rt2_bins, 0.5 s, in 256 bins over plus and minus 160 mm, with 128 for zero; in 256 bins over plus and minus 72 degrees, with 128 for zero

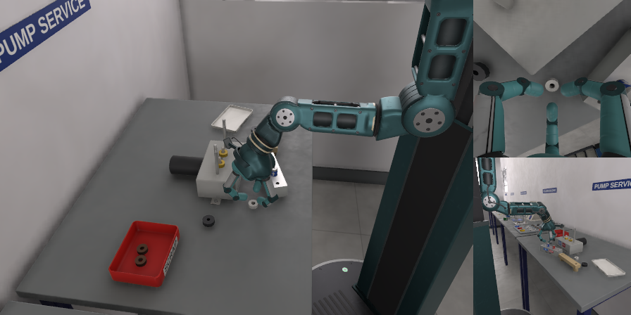R 330 -161 27, 1 0 -100, -97 26 0, 30, tips 0 -23 136, 20 12 136, -20 12 137. Base. Camera 643 434 687, -33 -71 -62, -90 44 -3

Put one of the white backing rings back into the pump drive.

0 128 127 109 128 128 128 203 128 128 128 128 128 128 128 128 128 128 128 128
